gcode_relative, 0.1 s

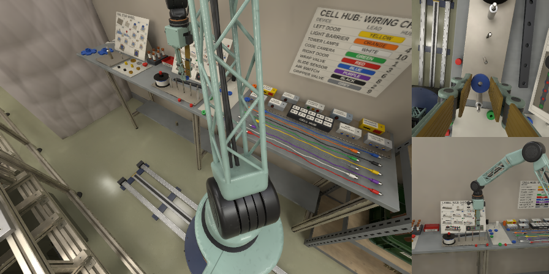R 613 -464 154, -2 0 -100, 1 -100 0, 35. Base. Camera 25 148 612, 37 -51 -77, -81 -59 0

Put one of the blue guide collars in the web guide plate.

G91 G1 X21.9 Y-1.3 Z0.7 A0.0 B0.0 C0.0 S24.1
